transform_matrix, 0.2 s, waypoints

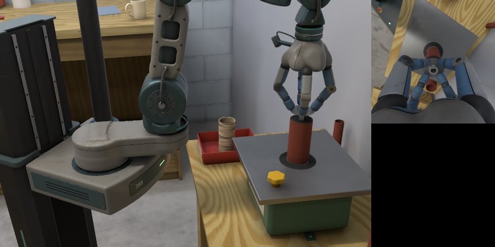R 502 226 308, 0 0 -100, 96 27 0, 35, tips 0 -26 158, 27 0 158, 0 28 158, -28 0 158. Base. Camera 675 -702 712, -42 79 -44, 89 45 -4
matrix: -0.275 0.962 0.002 0.502 0.962 0.275 0.001 0.226 0.001 0.002 -1.000 0.308; gripper: 0.035; thumb: 0.000 -0.026 0.158; index: 0.027 0.000 0.158; middle: 0.000 0.028 0.158; ring: -0.028 0.000 0.158
base: 0.000 0.000 0.000

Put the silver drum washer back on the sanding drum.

matrix: -0.275 0.961 0.002 0.502 0.961 0.275 0.002 0.226 0.001 0.003 -1.000 0.298; gripper: 0.021; thumb: 0.000 -0.014 0.152; index: 0.011 0.000 0.150; middle: 0.000 0.011 0.150; ring: -0.012 0.000 0.150
